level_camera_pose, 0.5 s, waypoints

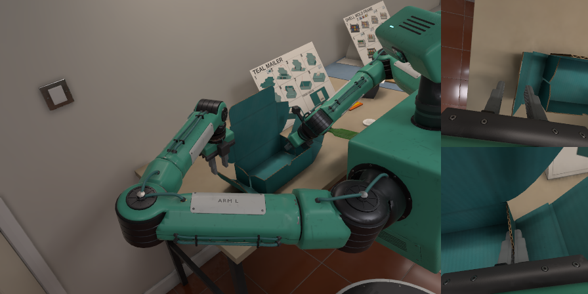R 149 730 1094, -44 73 52, 77 0 64, 2. L -105 604 846, -5 99 14, 77 -5 63, 34. Base. Camera 1543, -9 53 84, 99 17 0
R537682524456573552577500564002 L474651461495599514577495563034 B500500500

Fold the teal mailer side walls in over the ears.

R537683524456573553577500564000 L465666455508600506577490563040
